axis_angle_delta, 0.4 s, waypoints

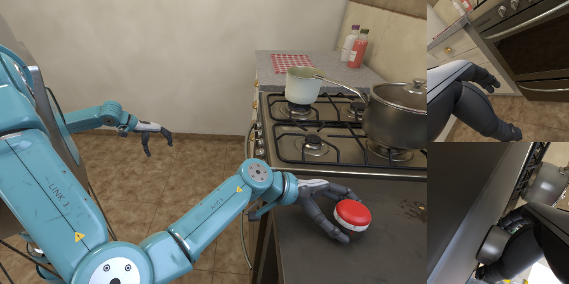R 517 -601 920, 16 -91 -37, 98 18 0, 69, tips 15 4 124, 21 89 125, 4 89 125. L 419 61 783, 12 -17 -98, -99 8 -13, 77, tips 15 -1 125, 21 -93 126, 4 -93 125. Camera 116 -673 1338, 51 65 -57, 78 -63 -2

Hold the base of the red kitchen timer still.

right position: 0.0 0.0 0.0; gripper: 5.5; thumb: 0.0 0.7 0.0; index: 0.0 -0.8 0.0; middle: 0.0 -0.8 0.0
left thumb: 0.0 0.0 0.0; index: 0.0 0.0 0.0; middle: 0.0 -0.1 0.0
